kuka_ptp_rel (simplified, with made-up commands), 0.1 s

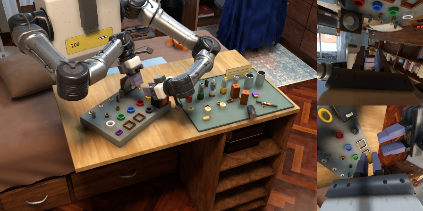R joints 86 0 -97 129 59 -95 31, 302 95 998, 41 15 -90, 90 11 42, 14. L joints 56 39 -67 105 128 -101 91, 352 124 982, -83 -32 -46, 36 -93 0, 28. Torso joints 346. Base. Camera 1344 -492 1829, -65 43 -62, 54 84 1

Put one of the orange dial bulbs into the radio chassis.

R: PTP_REL {A1 -0.58, A2 0.41, A3 -0.49, A4 0.25, A5 0.26, A6 0.83, A7 -1.18}
R: GRIP(0.2)
L: PTP_REL {A1 0.05, A2 2.71, A3 0.38, A4 0.43, A5 -2.18, A6 -0.51, A7 -1.55}
L: GRIP(43.8)
